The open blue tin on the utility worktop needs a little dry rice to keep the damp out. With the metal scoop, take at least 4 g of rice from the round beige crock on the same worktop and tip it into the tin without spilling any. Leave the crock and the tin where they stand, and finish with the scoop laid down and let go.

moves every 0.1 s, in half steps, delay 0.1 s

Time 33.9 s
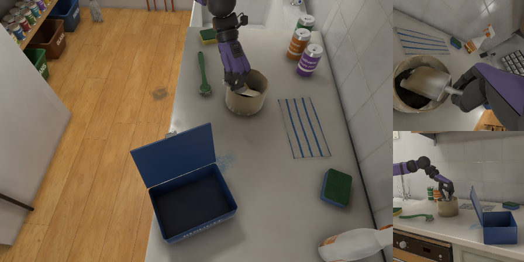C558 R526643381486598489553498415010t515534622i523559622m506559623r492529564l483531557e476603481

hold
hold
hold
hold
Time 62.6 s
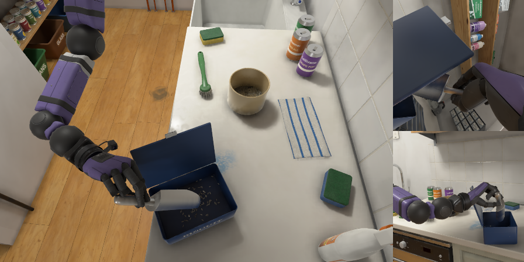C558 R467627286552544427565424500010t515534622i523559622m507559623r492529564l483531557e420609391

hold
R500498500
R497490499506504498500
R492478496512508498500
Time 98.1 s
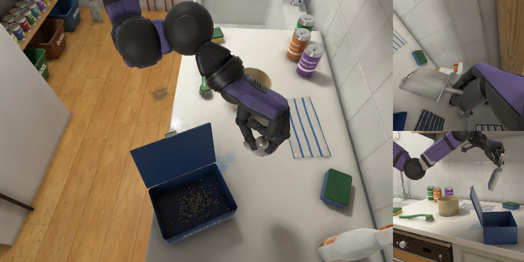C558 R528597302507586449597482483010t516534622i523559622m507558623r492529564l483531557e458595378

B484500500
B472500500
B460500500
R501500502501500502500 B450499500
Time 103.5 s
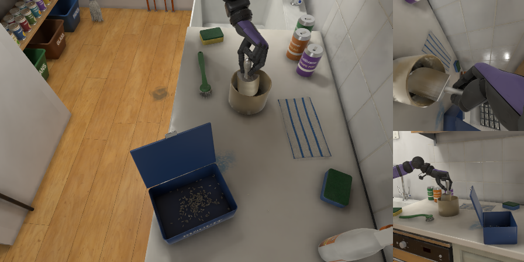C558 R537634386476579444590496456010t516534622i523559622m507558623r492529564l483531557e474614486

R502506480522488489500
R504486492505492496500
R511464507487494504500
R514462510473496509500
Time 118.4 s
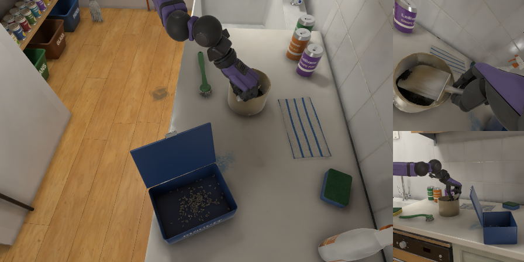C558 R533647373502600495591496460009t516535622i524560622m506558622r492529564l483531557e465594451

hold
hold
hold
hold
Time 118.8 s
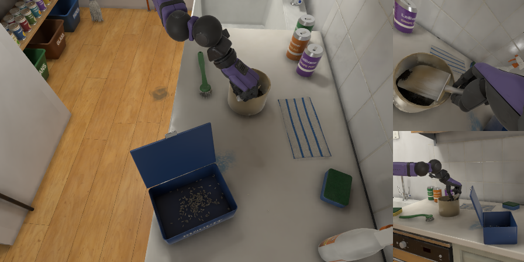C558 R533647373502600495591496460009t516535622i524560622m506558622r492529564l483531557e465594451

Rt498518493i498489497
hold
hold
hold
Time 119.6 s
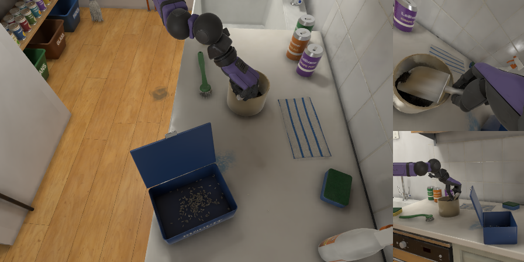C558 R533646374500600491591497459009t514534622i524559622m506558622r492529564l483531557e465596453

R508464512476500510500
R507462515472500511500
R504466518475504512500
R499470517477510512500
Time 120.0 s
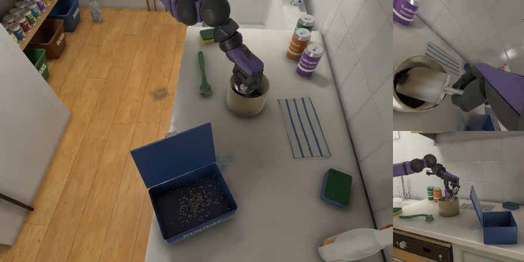C558 R535639375492596475592497460009t513534622i524558622m506558622r492529564l483531557e467603462

R497474516478512509500t502521491i498492497
R497480518480512511500
R497482516480512511500
R500484519478512511500
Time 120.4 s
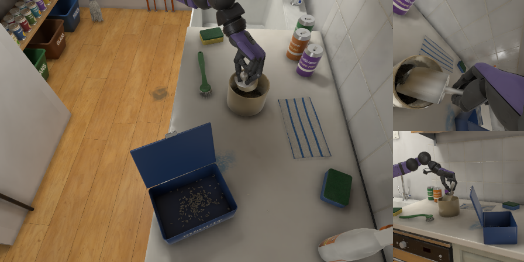C558 R534633378483590461589497454009t513534622i523558622m506558622r492529564l483531557e471610474

R496488520479516513500
R497490522478520516500t503521491
R497494522478524518500
R496498527477526520500
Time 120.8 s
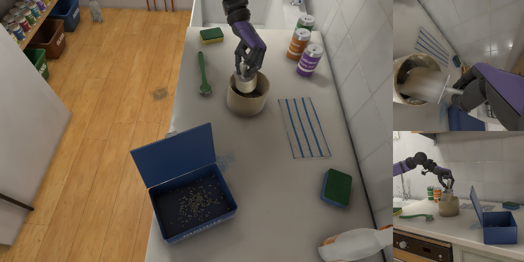C558 R533630382471582451584496445009t513534622i523558622m506558622r492529564l483531557e478611482

R499498523477528520500
R499502523479526519500
R502502518482522516500
R501502515487518513500
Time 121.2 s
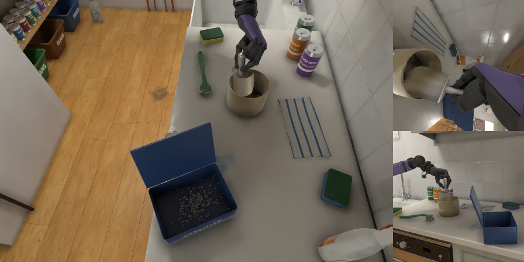C558 R532629387452569446573497431009t514534622i523559622m506558622r492529564l483531557e486608487

R501502510492512509500
hold
hold
hold
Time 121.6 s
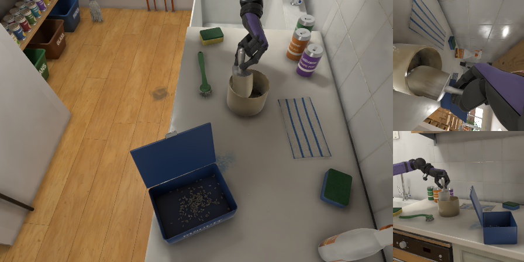C558 R532629389443562446566496425009t515534622i523559622m506557622r492529564l483531557e490606488

hold
hold
hold
hold
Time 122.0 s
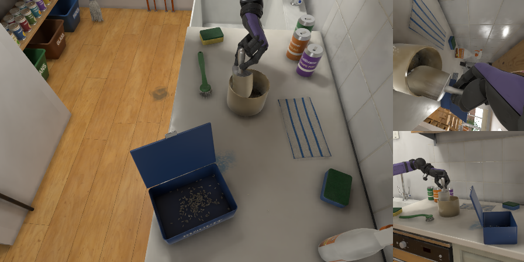C558 R532629389443562446566496425009t515534622i523559622m506557622r492529564l483531557e490606488

R501512496504496501500
R501522491508492499500
R501520491513486494500
R504508492513480489500
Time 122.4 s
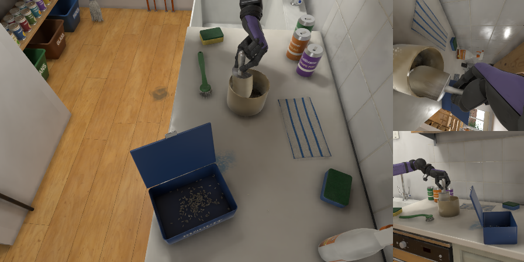C558 R532632388445564447568498427009t515534622i523559622m506557622r492529564l483531557e489607487

R503502491515476487500
R505504488517474486500
R505504484518474486500
R506504479519474487500
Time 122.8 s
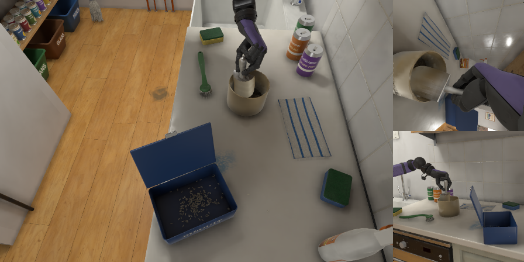C558 R533634386459574446579499439009t515534622i523559622m506557622r492529564l483531557e482610486

R505506477519474487500
R507508477519474487500
R509504482516474491500
R514496485508474493500
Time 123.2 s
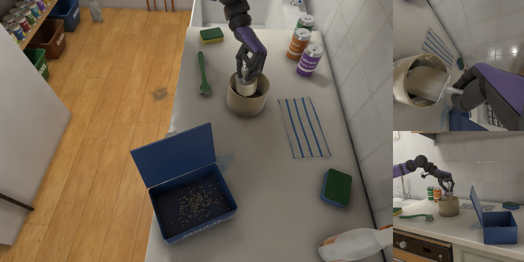C558 R535635382475583451589500454009t515534622i523559622m506557622r492529564l483531557e475612481

R520482496497470497500
R524468503486468502500
R526468508480466502500
R523478507481466500500
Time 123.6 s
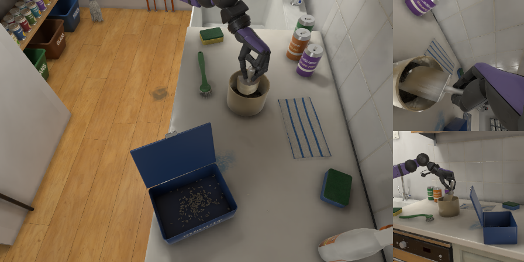C558 R539632381486583446596499473009t515534622i523559622m506557622r492529564l483531557e470611477

R519490506482464497500
R521494506484464497500
R517500507484462497500
R517498507484462497500t503520492i499490497m500494497
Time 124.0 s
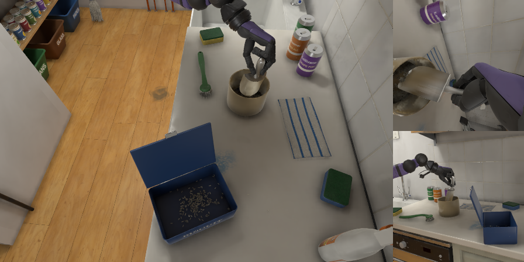C558 R544629382501575434600497498009t515534622i523559622m506557622r492529564l483531557e467612475

R513500506485462499500
R513500506487464498500
R510502505487464498500
R508502506487466498500
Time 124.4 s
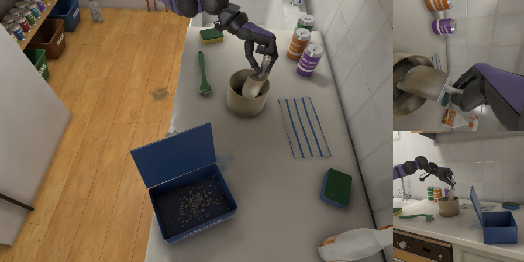C558 R547629383520567429597498525009t515534622i524559622m507558622r492529564l483531557e464610471

R506510504489474497500
R503520503493484498500
R504522501502500499500
R501514497507514502500
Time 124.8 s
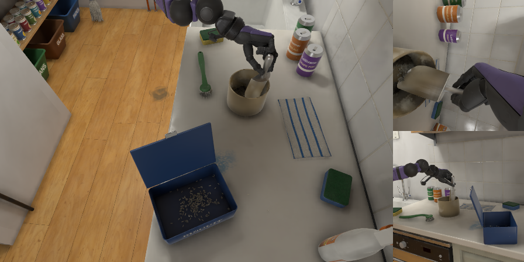C558 R549631384535561429590499543009t515534622i524559622m507558622r492529564l483531557e463609468

R501506497512522505500
R499502498514526504500
R499500496516530505500
R497502497516530505500
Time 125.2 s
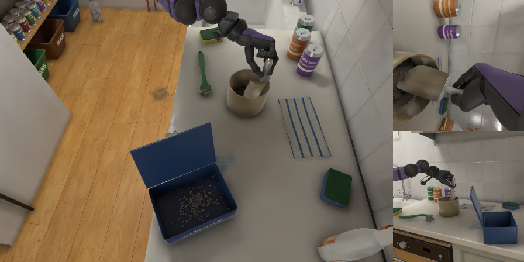C558 R549633383524567429595498530009t515534622i524559622m507558622r492529564l483531557e464610470

R493502492516530503500
R490504489517530501500
R487504485516530499500
R487504485516530499500
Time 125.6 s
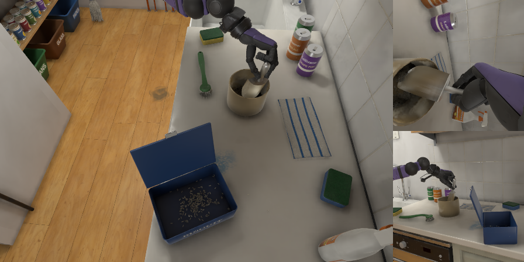C558 R547634382508575435600498509009t515534622i524559622m507558622r492529564l483531557e467610472

R484506489517530501500
R483506487517528501500
R481508487516528499500
R481508487518528498500
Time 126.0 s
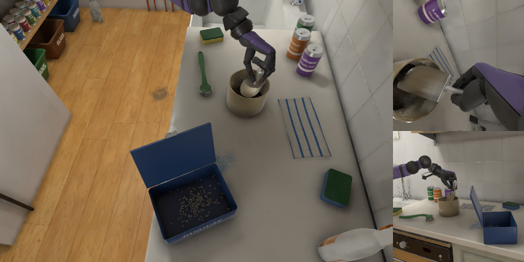C558 R543635380495583444599497488009t515534622i524559622m507558622r492529564l483531557e469609472

R479512488520526498500
R475514483523522494500
R475518481527518493500
R477522480527516491500
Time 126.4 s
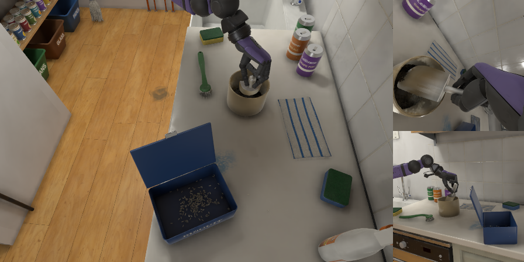C558 R539638377488590459595498469009t515534622i524559622m507558622r492529564l483531557e470607469

R484524484526510489500
R487526487526504489500
R492522488524500490500
R496520493520498491500t503519492i497488497
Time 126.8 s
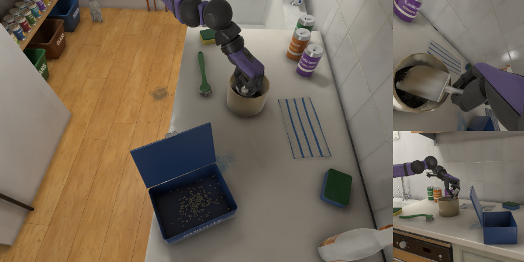C558 R535643374492597478592498461009t515535622i524559622m507558623r492529564l483531557e468602460

R497518497517498494500
R497514499513500496500
R500510500508500498500
R501506502504500499500
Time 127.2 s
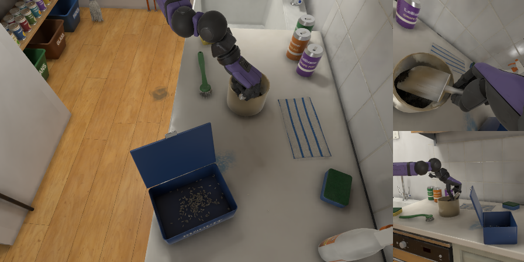C558 R534646373497599490592499462009t515534622i523559622m507558622r492529564l483531557e467595453

R501502502
hold
hold
hold
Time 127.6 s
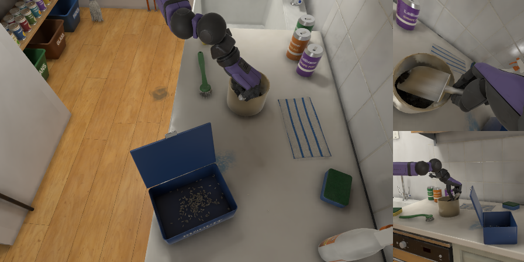C558 R534647373498600492592499462009t515534622i523559622m507558622r492529564l483531557e467594452

hold
hold
hold
Rt504520492i499489497
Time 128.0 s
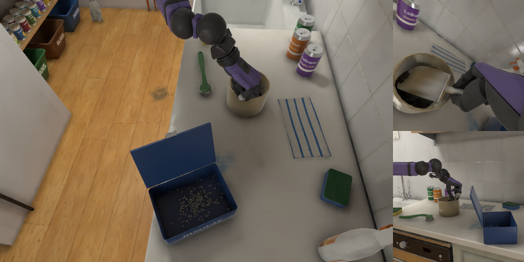C558 R534647373498600492592499462009t515534622i523559622m507558622r492529564l483531557e467594452

hold
hold
hold
hold
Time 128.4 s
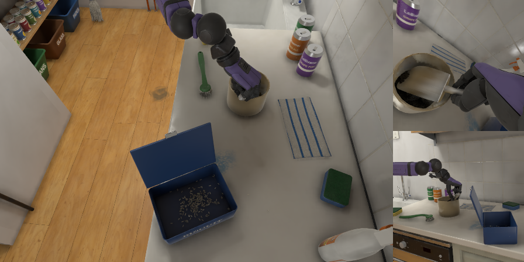C558 R534647373498600492592499462009t515534622i524559622m507558622r492529564l483531557e467594452

hold
hold
hold
hold
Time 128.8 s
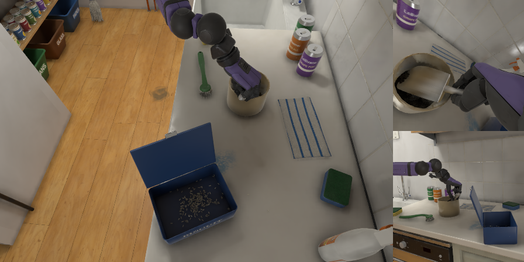C558 R534647373498600492592499462009t515534622i524559622m507558622r492529564l483531557e467594452

hold
hold
hold
hold
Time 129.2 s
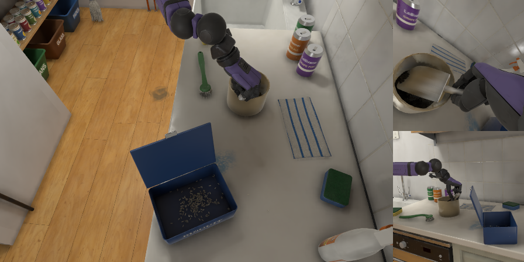C558 R534647373498600492592499462009t515534622i524559622m507558622r492529564l483531557e467594452

hold
Rt505521492
hold
hold
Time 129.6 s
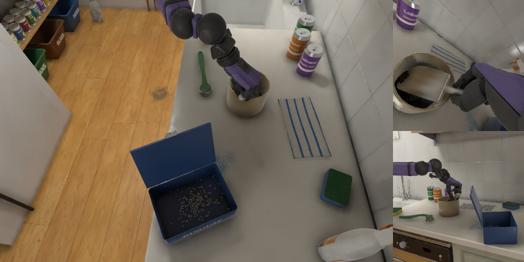C558 R534647373498600492592499462009t515534622i524559622m507558622r492529564l483531557e467594452

hold
hold
hold
hold
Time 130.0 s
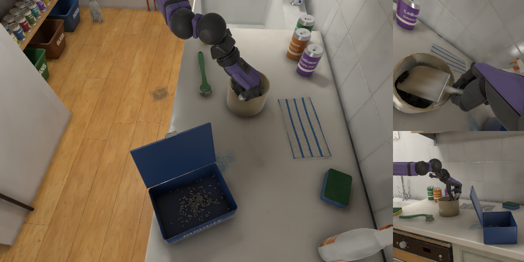C558 R534647373498600492592499462009t515534622i524559622m507558622r492529564l483531557e467594452

hold
hold
hold
hold
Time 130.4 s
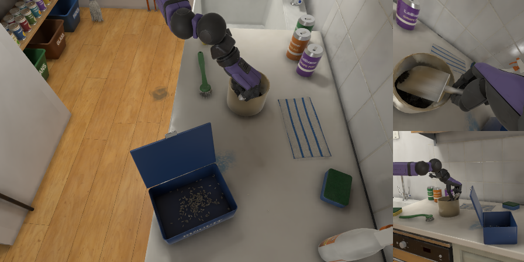C558 R534647373498600492592499462009t515534622i524559622m507558622r492529564l483531557e467594452

hold
hold
hold
hold
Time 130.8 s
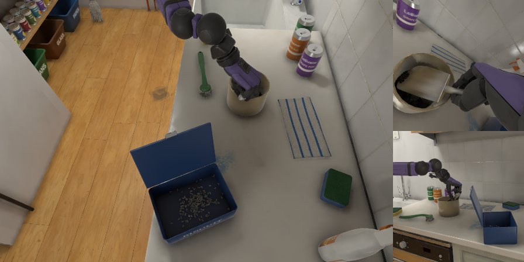C558 R534647373498600492592499462009t515534622i524559622m507558622r492529564l483531557e467594452

hold
hold
hold
R502502499504500499500
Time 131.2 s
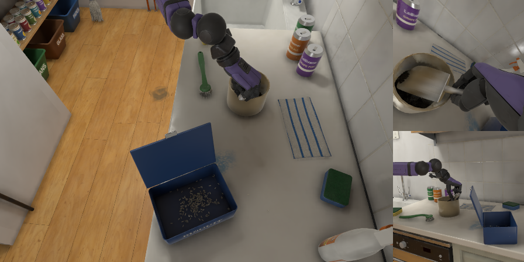C558 R534647373498600492592499462009t515534622i524559622m507558622r492529564l483531557e467594452

R503504497510500499500
R502502493512500498500
R498498494511500496500t505521491m499495498
R497482497510500497500
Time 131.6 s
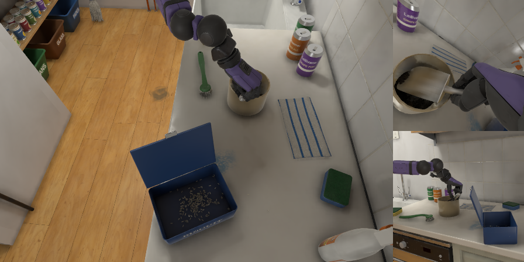C558 R535647373498600496592500462009t515534622i524558622m507557622r492529563l482531557e467590449

R499466496508502498500
R499464492509502495500
R496476489515502493500
R488490489521506493500
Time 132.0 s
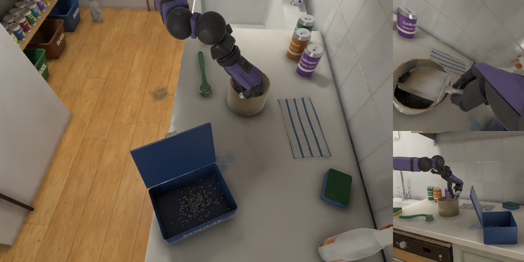C558 R534642373501600502592500461009t516534622i524558622m506557622r492529564l482531557e467585445

R479496492523514493500
R469504495522520491500
R467506496520522489500
R463506497519522487500
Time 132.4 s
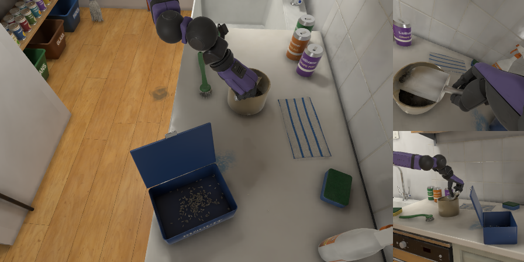C558 R531641371507598516589501454009t516534622i524558622m506557622r492529564l482531557e464577439

R460506498520524485500
R458506499520524483500
R458506501517524482500
R457508504517526482500
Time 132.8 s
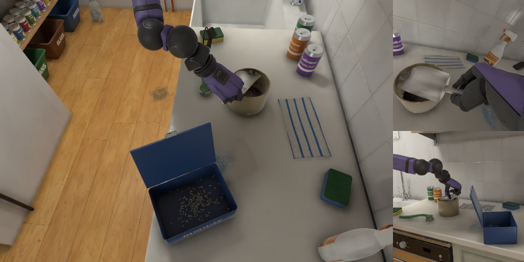C558 R523642371521594527580500439009t516534622i524558622m506557622r492529564l482531557e457580438

R458508505517526482500
R462506506518526479500t504522490
R465508507517524475500
R465510509517524474500
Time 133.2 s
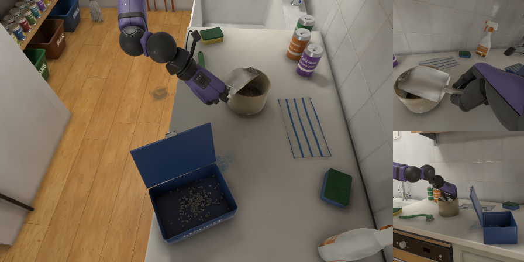C558 R515643372539586532567498426009t516534622i524559622m506557622r492529564l482531557e449588443

R467510509516524472500
R470508512516524472500
R475508514516524472500t503521491m500496498
R480510517516524472500
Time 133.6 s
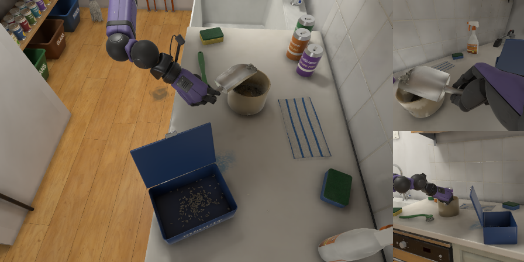C558 R509645374560573533552496415009t516534622i524559622m506557622r492529564l482531557e442596449

R487510517515522470500
R491508518516520472500
R495506516514518472500
R499506515510514478500
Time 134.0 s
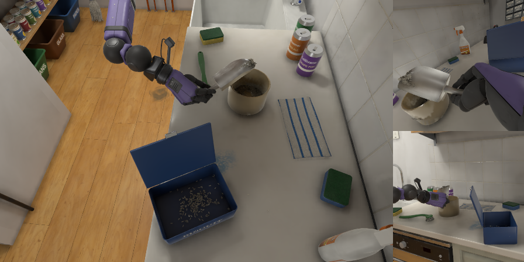C558 R507646378578555529537497407009t516534622i524559622m506558622r492529564l482531557e439604458

R502504512508510485500
hold
R500500500501502497500
R500500500499500498500
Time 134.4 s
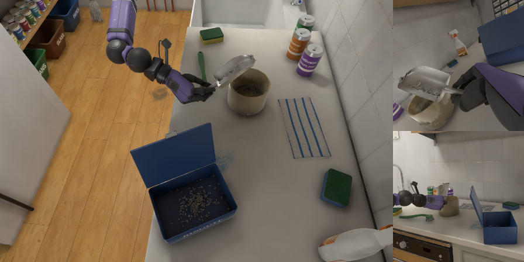C558 R507647380586544526530498404009t516534622i524559622m506558622r492529564l482531557e438609463

R500500500
hold
hold
hold
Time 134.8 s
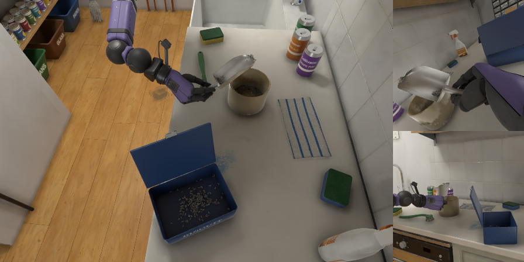C558 R507647380586544526530498404009t516534622i524559622m506558622r492529564l482531557e438608463

hold
hold
hold
hold
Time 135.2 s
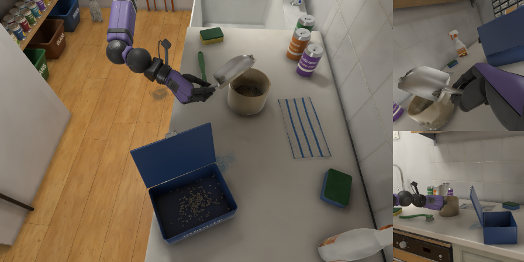C558 R507647380586544526530498404009t516534622i524559622m506558622r492529564l482531557e438608463

hold
hold
R496492495498500507500
R491484490494500515500
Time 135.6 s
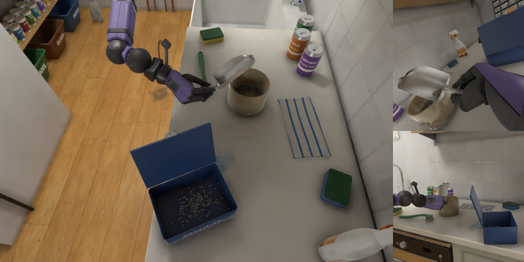C558 R507647380586544526530498404009t516534622i524559622m506558622r492529564l482531557e438608463

R485472486490500522500
R480466483490500526500
R477454476488500527500
R474444473485502526500
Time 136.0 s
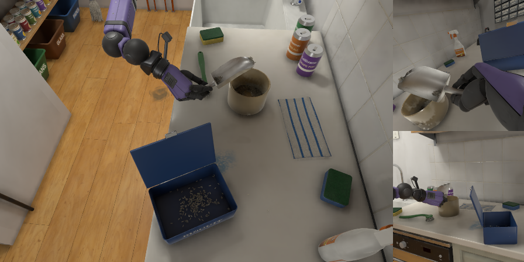C558 R504642377579557523530497405009t516534622i524559622m506558622r492529564l482531557e438609464

R464430468485504520500
R452420463485504511500
R445412459485506505500
R448412462486506502500
